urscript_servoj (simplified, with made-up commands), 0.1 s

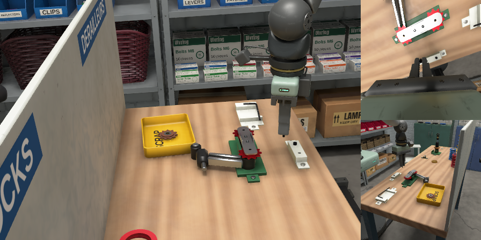R joints 52 40 70 124 -49 52 -114, 448 22 86, 0 0 -100, -32 -95 0, 7. Torso joints 495. Camera 662 826 529, 0 -89 -46, -100 4 -6
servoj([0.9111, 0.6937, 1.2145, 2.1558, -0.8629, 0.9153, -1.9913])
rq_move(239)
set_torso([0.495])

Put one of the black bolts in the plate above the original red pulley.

servoj([0.8643, 0.8295, 1.2602, 2.0302, -0.9520, 1.0447, -2.3543])
rq_move(254)
set_torso([0.494])
